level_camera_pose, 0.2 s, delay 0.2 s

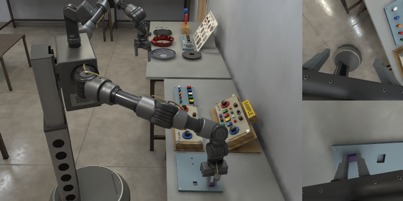R 280 1040 910, 1 100 0, -99 1 -15, 21. L -52 800 1764, 0 100 0, 71 0 -70, 110. Camera 1069, 0 54 84, 100 0 0
R570760477501600500401501485021 L487700691500600500571500430110

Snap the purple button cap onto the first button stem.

R570749479501600500401501484000
